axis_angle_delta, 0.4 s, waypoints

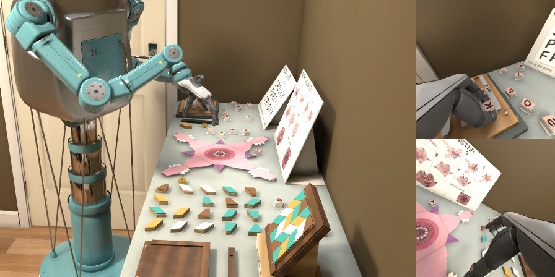R 478 51 197, 0 0 -100, 100 0 0, 96, tips 15 -12 123, 21 106 124, 4 106 125. L 201 572 42, 45 22 -86, 46 -89 1, 12, tips 16 -28 124, 15 -64 125, 7 -45 63. Base. Camera 1230 -1227 733, -45 81 -38, 87 50 3

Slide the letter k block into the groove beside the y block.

right position: 0.0 0.0 0.0
left position: -0.7 1.3 0.0; rotation: -0.21 0.91 0.36 0.2; gripper: 1.7; thumb: 0.0 0.3 0.0; index: 0.0 -0.4 0.0; middle: 0.0 0.0 0.1
